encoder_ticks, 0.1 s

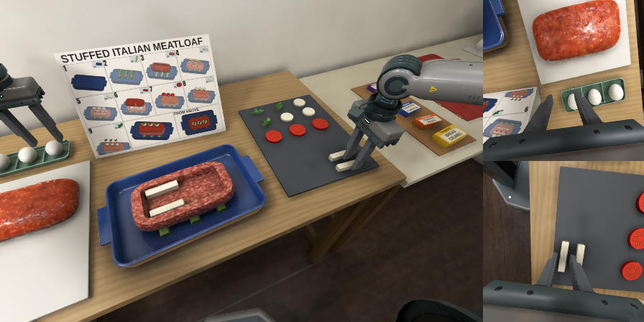R joints 103 67 -113 117 -90 78 -50, 510 -393 41, 0 0 -100, 99 15 0, 31. L joints 106 53 -114 79 -78 81 33, 667 458 99, 0 0 -100, -17 99 0, 54. Torso joints 683. Base. Head -9 49. Camera 132 -12 545, 64 -10 -76, -15 -99 0
3220,2807,767,3375,1022,2935,1479,31,3256,2649,753,2952,1157,2972,2425,54,683,0,0,2048,1950,2611

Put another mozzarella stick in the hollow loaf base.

3213,2806,765,3374,1017,2928,1480,31,3256,2649,753,2952,1157,2972,2425,54,683,0,0,2048,1950,2611
